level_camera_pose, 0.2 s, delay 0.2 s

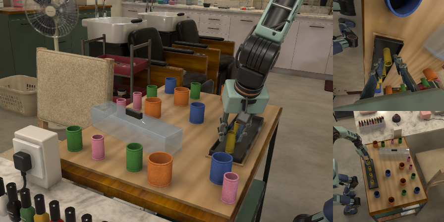R 194 377 780, -2 89 46, -100 0 -5, 35. Base. Camera 443, 2 37 93, 100 -4 0
R548594445498589546400500495035 B500500500

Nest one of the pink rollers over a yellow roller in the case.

R547582447497589546400500494035
